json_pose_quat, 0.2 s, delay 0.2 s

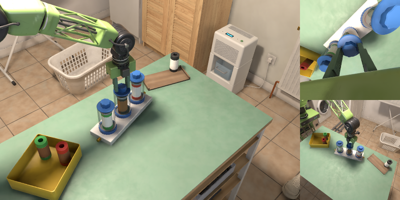R 1005 -45 180, -1 0 -100, 100 -6 -1, 43. Base. Camera 520 -896 1054, 43 58 -69, 82 -58 3
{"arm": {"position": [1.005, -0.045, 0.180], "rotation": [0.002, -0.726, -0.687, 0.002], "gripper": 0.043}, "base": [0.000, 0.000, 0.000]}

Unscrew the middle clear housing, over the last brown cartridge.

{"arm": {"rotation": [0.002, -0.726, -0.688, 0.002], "gripper": 0.030}}
